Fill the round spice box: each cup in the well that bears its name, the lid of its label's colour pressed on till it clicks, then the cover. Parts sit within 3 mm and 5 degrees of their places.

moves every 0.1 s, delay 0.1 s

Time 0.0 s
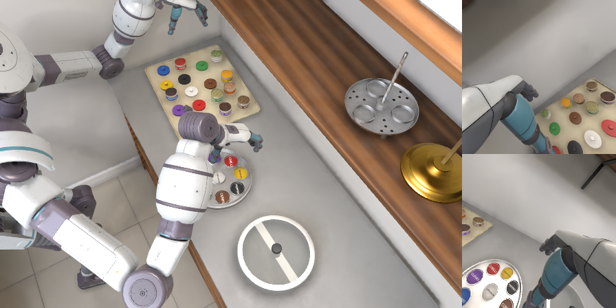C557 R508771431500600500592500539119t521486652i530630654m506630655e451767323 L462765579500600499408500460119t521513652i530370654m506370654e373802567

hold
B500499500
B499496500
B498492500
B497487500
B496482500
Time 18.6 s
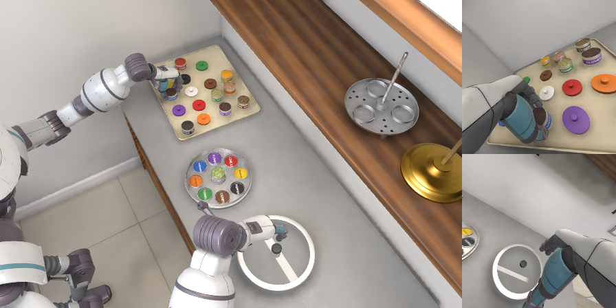C557 R522771355500600500592500539119t521486652i530630654m506630655e465767247 L440827546500600501435501424045t521476654i530410655m505411655e324821494

Lt501489498
Lt501488498i500509499m500505499
Li500508499m500505499
Lt500489498
L500497500
L500490500
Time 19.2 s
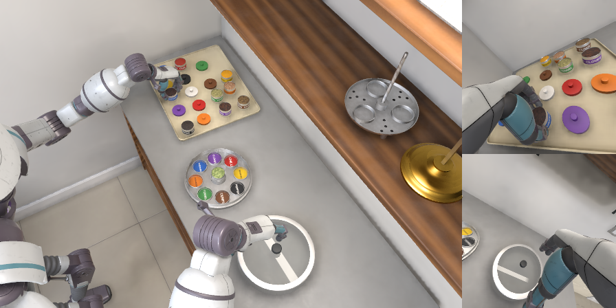C557 R522771355500600500592500539119t521486652i530630654m506630655e465767247 L440827546500600501435501424044t522475653i530411655m506411654e324821494

L501479498
L502467495
L506463483500501500500
L512466466499502500500
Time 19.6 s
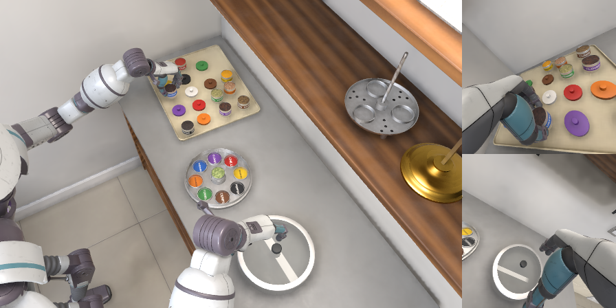C557 R522771355500600500592500539119t521486652i530630654m506630655e465767247 L441817545501600501434501424044t521475653i530411655m506411654e326819496

L518473450499505501500
L521479444500507501500
L521485442500508501500
L521489441500508500500
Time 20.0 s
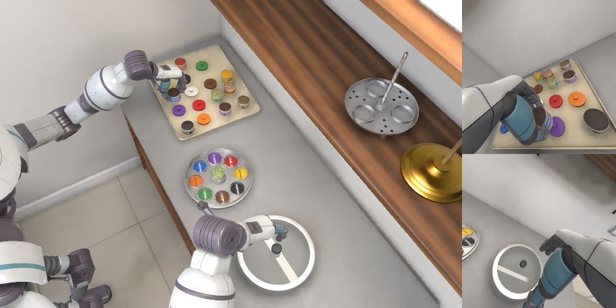C557 R522771355500600500592500539119t521486652i530630654m506630655e465767247 L448807526500600501429501429044t521475653i530411655m506411654e335818497

L521492441499509500500
L522493441499509500500
L522496441499509500500
L522497440499509500500
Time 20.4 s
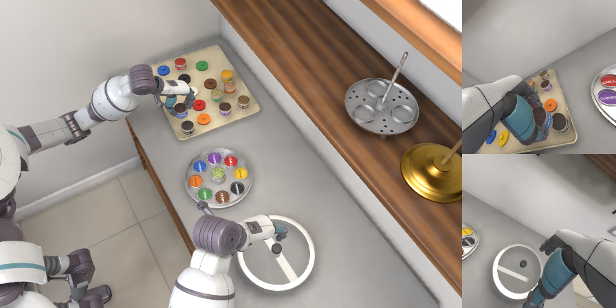C557 R522771355500600500592500539119t521486652i530630654m506630655e465767247 L458804502500600501421501438044t521475653i530411655m506411654e346820493

L521500441499509500500
L521501441499509500500
L521505441500509500500
L521509442500508500500
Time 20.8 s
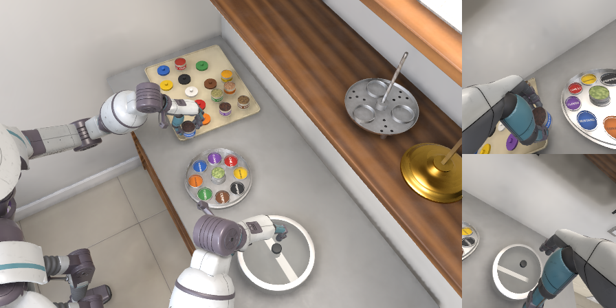C557 R522771355500600500592500539119t521486652i530630654m506630655e465767247 L467804478500600500414500448044t521475653i530411655m506411654e358823487

L519514448499508500500
L515517459499507500500
L509518474499506500500
L504516487
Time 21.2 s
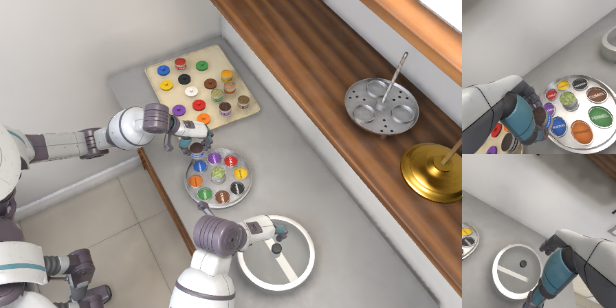C557 R522771355500600500592500539119t521486652i530630654m506630655e465767247 L474810459500600501409500458044t521475653i530411655m506411654e366826479

L501512496499502500500e493503500
L500508500
L500504501
hold
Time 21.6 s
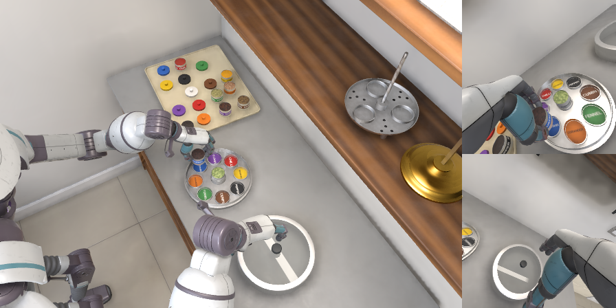C557 R522771355500600500592500539119t521486652i530630654m506630655e465766247 L475814457500600500408500460044t521475653i530411655m506411654e365828478

hold
L500507499
L501514499
L501521499
L500522500
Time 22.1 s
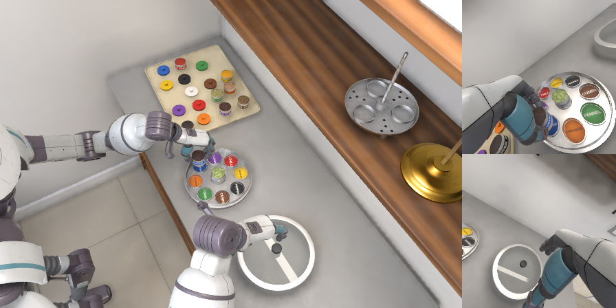C557 R522771355500600500592500539119t521486652i530630654m506630655e465767246 L475817457500600499408499460044t521475653i530411655m506411654e363829477

L499521500
L500516500
L500512500
L500509500
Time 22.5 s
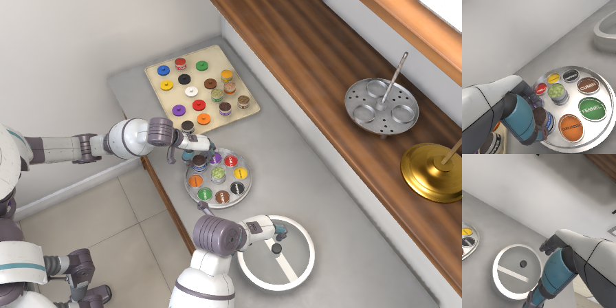C557 R522771355500600500592500539119t521486652i530630654m506630655e465767246 L475825457500600500408499460044t521475653i530411655m506411654e359832476

hold
L500502500
hold
hold
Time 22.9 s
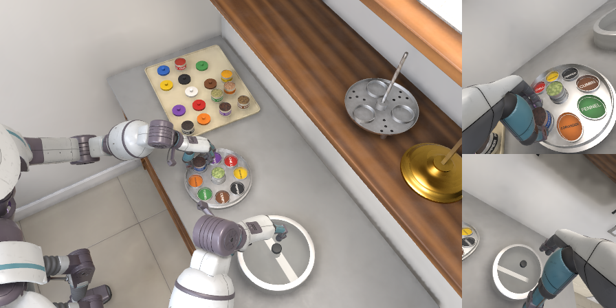C557 R522771355500600500592500539119t521486652i530630654m506630655e465766246 L475827457500600500408500460044t521476653i530411654m506411654e357832475

Lt500491499i500506499m500503500
Lt500497500i500502500m500501500
Lt500501500i500499500m500499500
hold
L500500500t500501500i500499500m500499500
L500497500i500499500m500499500
L500491500t500503500i500497500m500497500
L501484501t500507500i500492500m500492500
